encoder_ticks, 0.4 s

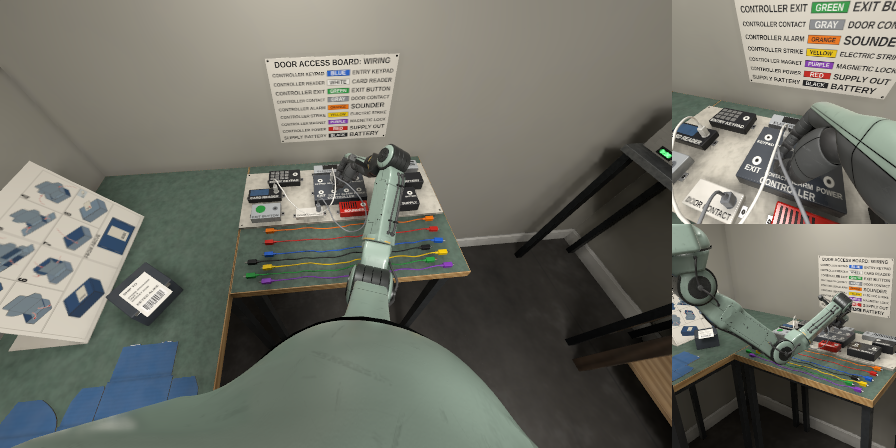R joints 0 36 80 37 -86 1, 739 169 935, -20 52 -83, 95 32 -3, 0, tips 18 43 149, 21 71 151, 8 54 76, -14 52 67. Torso joints 596. Base. Head 14 53. Camera 102 17 1568, 58 14 -80, 23 -97 0
2053,2459,2956,2474,1066,2057,0,18,43,149,21,71,151,8,54,76,-14,52,67,596,0,0,2048,2202,2651

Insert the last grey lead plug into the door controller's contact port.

2049,2458,2943,2466,1073,2052,0,20,61,143,24,54,145,8,54,76,-14,52,67,596,0,0,2048,2200,2652
